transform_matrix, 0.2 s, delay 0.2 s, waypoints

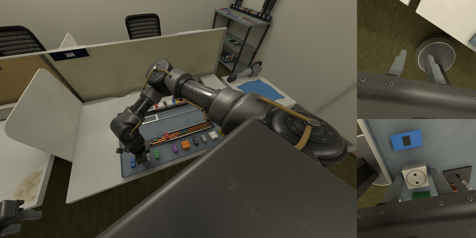R 403 -26 30, 0 0 -100, 97 -26 0, 60. L 360 350 207, 0 0 -100, 0 -100 0, 42. Base. Head -36 53. Camera 111 -44 686, 49 -36 -80, -59 -81 0
right matrix: 0.259 0.966 -0.002 0.403 0.966 -0.259 -0.003 -0.026 -0.003 -0.001 -1.000 0.030; gripper: 0.060
left matrix: 1.000 0.002 0.000 0.360 0.002 -1.000 -0.001 0.350 0.000 0.001 -1.000 0.207; gripper: 0.042
base: 0.000 0.000 0.000
head: -0.631 0.922

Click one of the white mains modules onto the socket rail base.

right matrix: 0.258 0.966 -0.001 0.403 0.966 -0.258 -0.002 -0.026 -0.002 0.000 -1.000 0.028
left matrix: 1.000 0.001 -0.001 0.360 0.001 -1.000 0.000 0.350 -0.001 0.000 -1.000 0.207
base: 0.000 0.000 -0.001
